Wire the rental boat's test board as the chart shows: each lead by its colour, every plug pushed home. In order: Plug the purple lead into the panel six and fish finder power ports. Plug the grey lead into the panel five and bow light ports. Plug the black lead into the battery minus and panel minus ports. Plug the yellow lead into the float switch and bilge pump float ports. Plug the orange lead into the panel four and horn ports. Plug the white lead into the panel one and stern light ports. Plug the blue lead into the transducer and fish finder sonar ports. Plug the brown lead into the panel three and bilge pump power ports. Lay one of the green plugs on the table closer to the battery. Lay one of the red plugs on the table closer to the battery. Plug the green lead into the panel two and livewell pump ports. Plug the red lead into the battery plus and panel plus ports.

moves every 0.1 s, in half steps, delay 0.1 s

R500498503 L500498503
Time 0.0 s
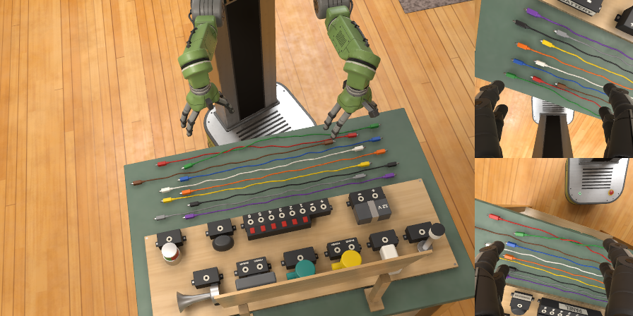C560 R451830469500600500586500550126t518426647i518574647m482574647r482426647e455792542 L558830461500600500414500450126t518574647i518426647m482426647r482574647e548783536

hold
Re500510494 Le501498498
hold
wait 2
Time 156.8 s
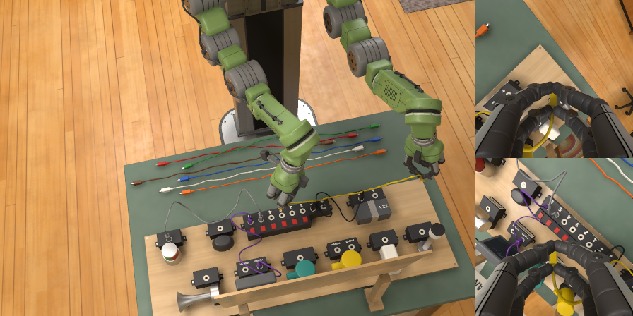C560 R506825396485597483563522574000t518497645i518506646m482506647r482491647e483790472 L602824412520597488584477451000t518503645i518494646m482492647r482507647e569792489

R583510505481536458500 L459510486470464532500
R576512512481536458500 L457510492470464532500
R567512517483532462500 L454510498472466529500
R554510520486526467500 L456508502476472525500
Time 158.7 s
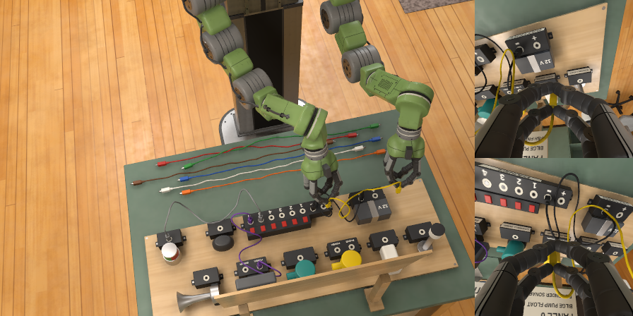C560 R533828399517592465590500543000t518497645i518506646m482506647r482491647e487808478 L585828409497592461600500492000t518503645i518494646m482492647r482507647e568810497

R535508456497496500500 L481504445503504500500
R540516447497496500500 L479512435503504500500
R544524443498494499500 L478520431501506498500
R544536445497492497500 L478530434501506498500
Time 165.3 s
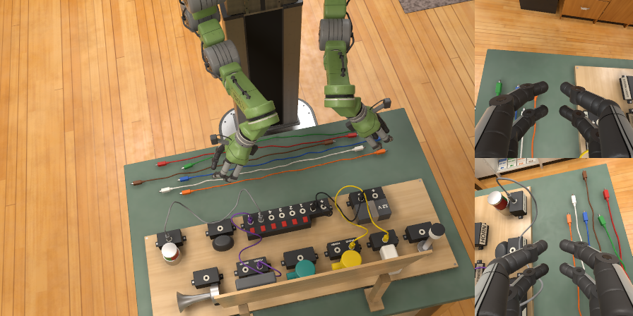C560 R460840428446582480484513598015t518485646i518516646m482515647r482485646e465807507 L580839451559581496511487401015t518516647i518485647m482485646r482516647e551808525

R496562541510472532500e486540551 L482562540518530476500e500518540
R502550523506478524500 L489550519514522483500
R502532507504486514500 L494532508509514489500
L497514503
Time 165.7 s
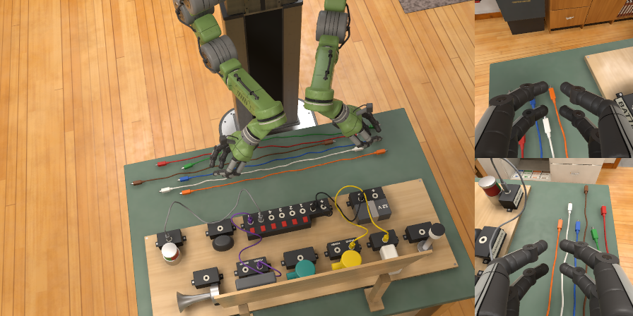C560 R458851435435571474465502594015t518485646i518516646m482515647r482485646e462815518 L577851458569571491489499401015t518516647i518485647m482485646r482516647e551813537

R500502503502500501500 L500502503501502498500
hold
hold
hold
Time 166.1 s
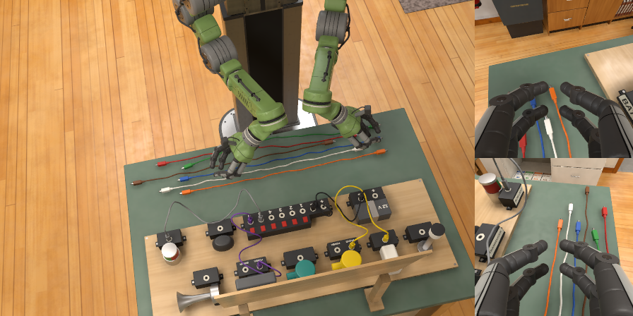C560 R458852435434571474464500593015t518485646i518516646m482515647r482485646e462815518 L577852458571570491487500401015t518516647i518485647m482485647r482516647e551814538

hold
R500500500 L500500500
R502500501
R502500501
hold
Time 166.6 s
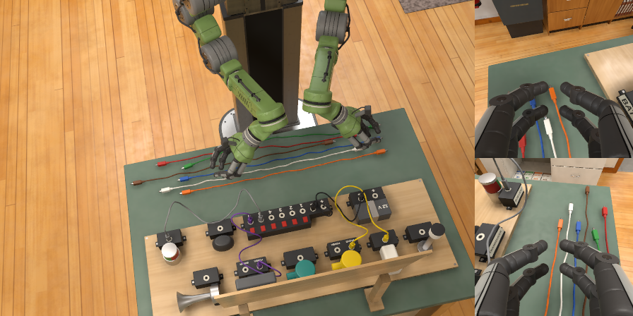C560 R459852435434571474464500593015t518485646i518516646m482515647r482485646e462815518 L577852458570570491487500401015t518516647i518485647m482485647r482516647e551814538

hold
hold
B500492500
B500480500
B500472500
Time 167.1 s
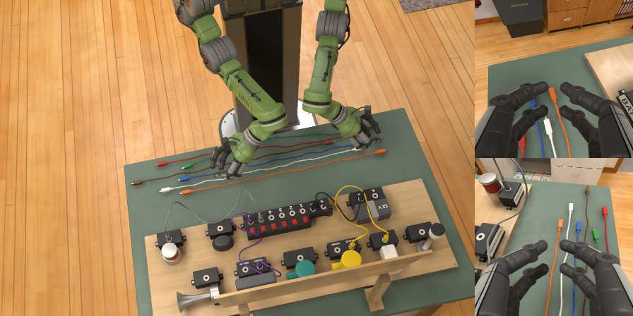C560 R458852435434570474464500593015t518485646i518516646m482515647r482485646e461815518 L576852458570571491487500401015t518516647i518485647m482485647r482516647e550814538

B500475499
hold
L506500502
hold
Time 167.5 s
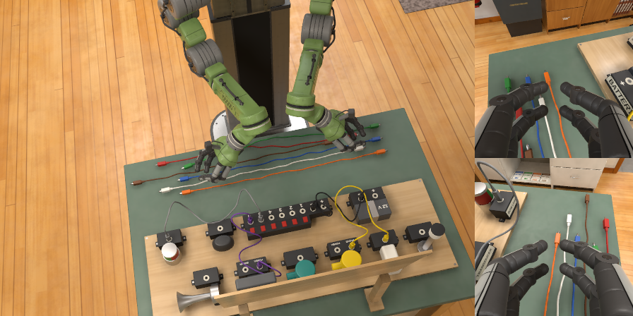C560 R446853433435571475464500593015t518485646i518516646m482515647r482485646e451815516 L564851455571570491487500401015t518516647i518485647m482485646r482516647e540814536

hold
hold
hold
hold
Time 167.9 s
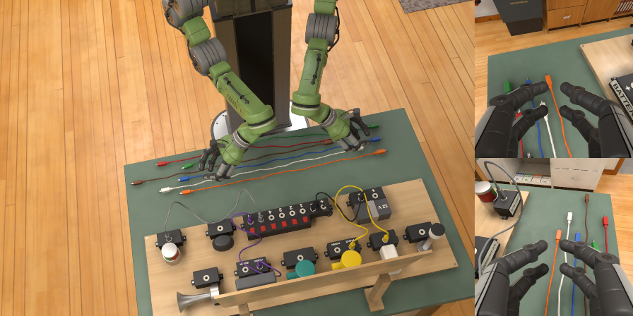C560 R450852434434570474464500593015t518485646i518516646m482515647r482485646e452815516 L568852456570571491487500401015t518516647i518485647m482485646r482516647e541814536

hold
hold
hold
R483516496498504509500 L524518502499496492500
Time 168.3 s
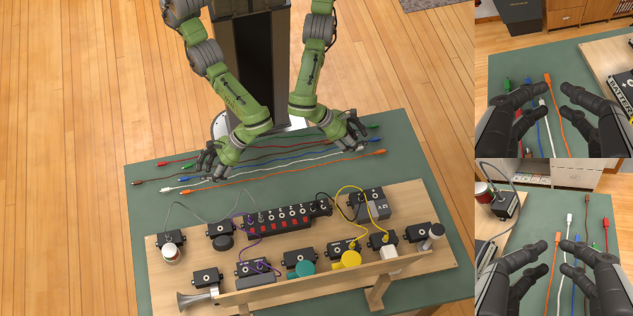C560 R448852433434571474464500593015t518485646i518516646m482515647r482485646e452815516 L566852456571570491487500401015t518516647i518485647m482485647r482516647e541814536

R459536489494510519500 L544536501499492483500
R449546486492512525500 L554548501500488476500
R452548485492514528500 L551550502498488472500
R462548489492514530500 L546552502498486469500
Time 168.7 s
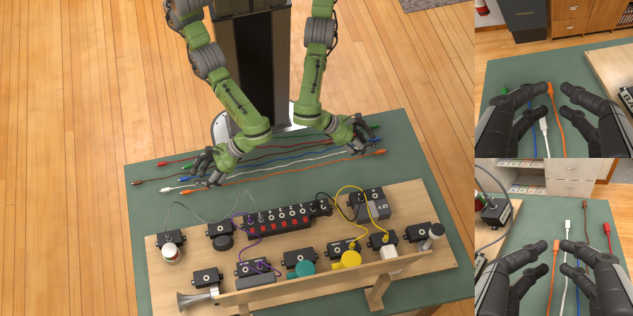C560 R441858431425562477470500595015t518485646i518516646m482515647r482485646e453819514 L575858456578562495493501400015t518516647i518485647m482485647r482516647e541818534

R472542492491514529500 L536548504496486471500
R481532497492512522500 L523536504497490476500
R492522501494508516500 L510524503499492483500
R496514502 L502514504499496492500
